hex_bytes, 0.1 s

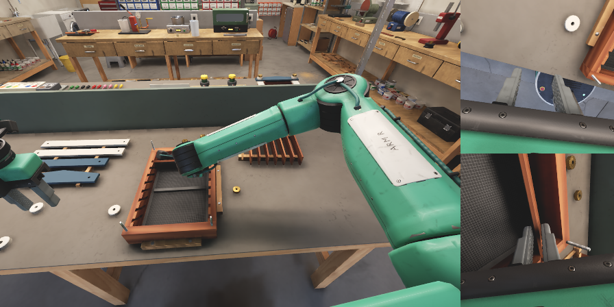R -116 488 503, -5 70 71, -5 -71 70, 13. L -421 364 240, 1 100 0, 98 -1 17, 45. Base. Head -10 42. Camera 542, 0 67 74, 100 0 0

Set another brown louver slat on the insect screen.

7FC81D743800800800E22804800802800800800974800800800800800
